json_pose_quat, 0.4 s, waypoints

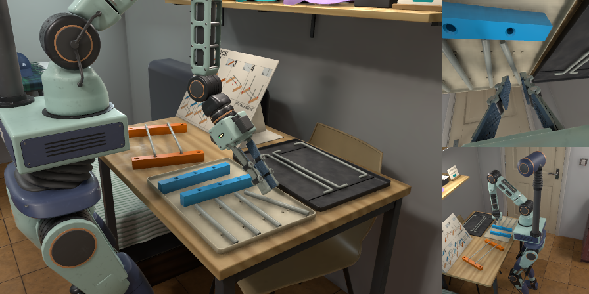R 390 -221 56, 22 -63 -74, 94 33 0, 24. Base. Camera -189 -873 498, 52 77 -37, 83 -56 0
{"arm": {"position": [0.390, -0.221, 0.056], "rotation": [0.292, 0.541, 0.761, -0.209], "gripper": 0.024}, "base": [0.000, 0.000, 0.000]}

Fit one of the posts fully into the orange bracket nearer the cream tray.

{"arm": {"position": [0.391, -0.221, 0.029], "rotation": [0.292, 0.541, 0.761, -0.208]}}
